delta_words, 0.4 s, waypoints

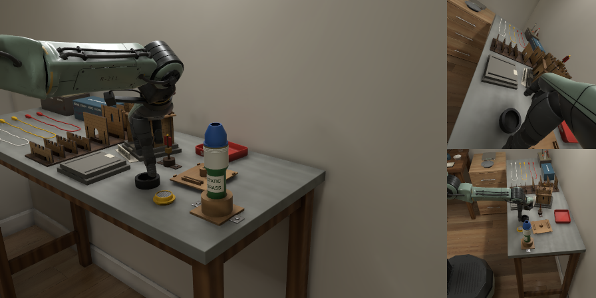R -185 340 875, 0 100 0, -37 0 93, 82, tips 20 -12 148, 19 126 148, 8 52 90, -13 49 80. Base. Camera 405, 0 34 94, 100 1 0

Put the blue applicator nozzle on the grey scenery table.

R right 7 up 8 near 9 tipright 1 close 9t500509501i500495502m500500500r500500500 B500500500
